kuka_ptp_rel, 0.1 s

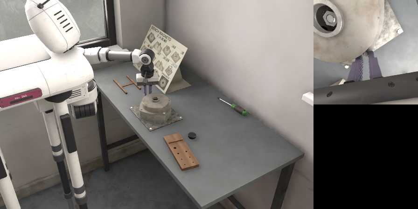R joints -77 97 80 122 79 95 69, 625 106 71, 0 0 -100, -91 42 0, 13. Torso joints 578. Base. Camera -118 -1211 1065, 42 70 -57, 85 -52 0

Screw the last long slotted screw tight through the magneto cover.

PTP_REL {A1 -0.51, A2 1.02, A3 0.45, A4 0.39, A5 -0.58, A6 -1.27, A7 -12.70}
GRIP(24.4)
